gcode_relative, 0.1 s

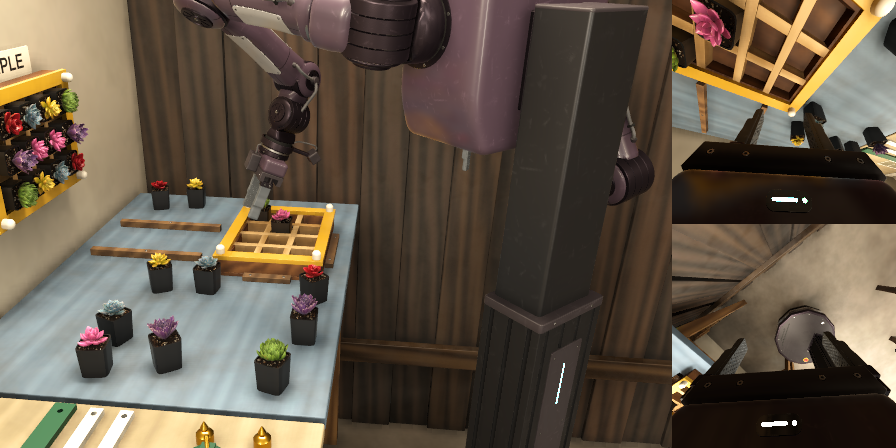R 277 -304 972, 0 0 -100, -93 -36 0, 110. L 448 235 936, 13 37 -92, -95 32 0, 57. Base. Camera -611 787 1411, 74 -54 -40, -58 -81 2

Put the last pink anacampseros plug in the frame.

T2 G91 G1 X-10.0 Y19.6 Z-0.5 A-1.2 B0.2 C3.7 S57.4
